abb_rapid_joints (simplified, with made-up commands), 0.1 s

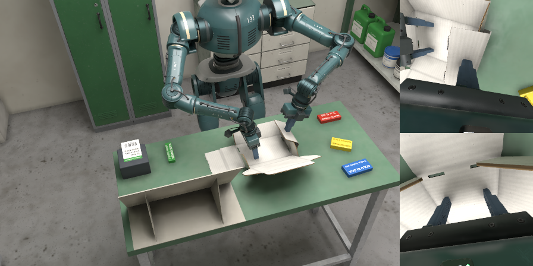R joints 68 24 -88 85 76 -72 -30, 474 -51 836, 0 18 -98, -100 -1 0, 68. L joints 78 37 -88 94 90 -72 55, 477 101 922, -1 -28 -96, 0 96 -28, 0. Torso joints 425. Base. Camera 1575 -505 2122, -70 15 -70, 26 96 -6
T_ROB_R: MoveAbsJ [68.3,24.5,-88.4,85.2,75.8,-72.2,-29.6], v10, fine, tool0;
T_ROB_R: g_MoveTo 67.7;
T_ROB_L: MoveAbsJ [78.3,37.3,-88.4,94.3,90.3,-72.0,55.2], v10, fine, tool0;
T_ROB_L: g_MoveTo 0.0;
Set_torso [425.0];
Set_base [0.0,0.0,0.0];

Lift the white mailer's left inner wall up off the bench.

T_ROB_R: MoveAbsJ [67.0,24.1,-89.0,84.5,75.1,-70.7,-29.6], v100, fine, tool0;
T_ROB_R: g_MoveTo 67.8;
T_ROB_L: MoveAbsJ [77.8,33.8,-88.9,92.8,88.8,-71.7,57.4], v150, fine, tool0;
T_ROB_L: g_MoveTo 0.4;
Set_torso [423.9];
Set_base [0.0,0.1,0.0];
